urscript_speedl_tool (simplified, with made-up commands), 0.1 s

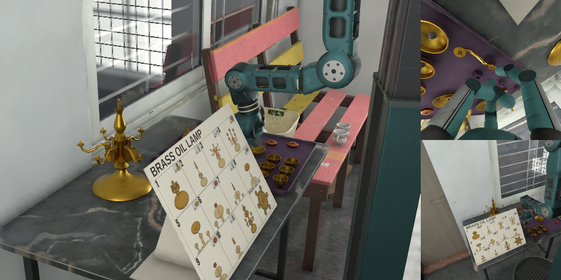R 73 648 1382, -34 93 15, -90 -37 22, 27, tips 0 30 107, 15 9 152, -15 9 153. Base. Camera 718, 1 40 92, 100 -3 0

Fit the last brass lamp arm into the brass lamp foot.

speedl(in_tool([-0.002, 0.001, 0.004, 0.00, 0.00, 0.00]), a=5)
rq_move(209)
set_thumb([0.000, 0.000, 0.000])
set_index([0.000, 0.000, 0.000])
set_middle([0.000, 0.000, 0.000])
set_base([0.000, 0.000, 0.00])
